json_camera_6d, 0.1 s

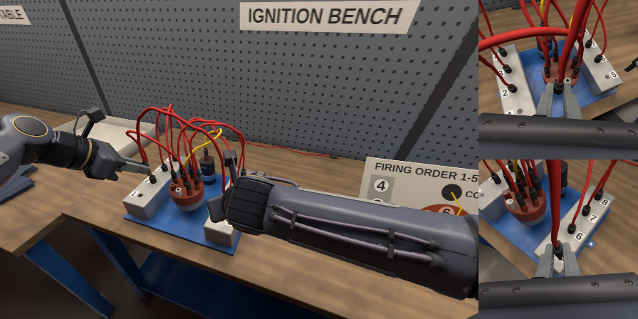R -33 107 500, -23 19 95, 92 -26 28, 13. L -256 21 516, 50 25 83, 71 43 -56, 14. Base. Camera 1433, 0 -80 -60
{"right": {"position": [-0.033, 0.107, 0.500], "rotation": [-0.303, -0.947, 0.110, 0.923, -0.263, 0.279], "gripper": 0.013}, "left": {"position": [-0.256, 0.021, 0.516], "rotation": [0.493, -0.869, -0.043, 0.709, 0.430, -0.559], "gripper": 0.014}, "base": [0.000, 0.000, 0.000]}

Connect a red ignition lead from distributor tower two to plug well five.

{"right": {"position": [-0.045, 0.118, 0.518], "rotation": [-0.240, -0.965, 0.109, 0.942, -0.204, 0.268], "gripper": 0.000}, "left": {"position": [-0.240, 0.024, 0.545], "rotation": [0.490, -0.872, -0.011, 0.723, 0.414, -0.553], "gripper": 0.000}, "base": [0.000, 0.000, -0.001]}
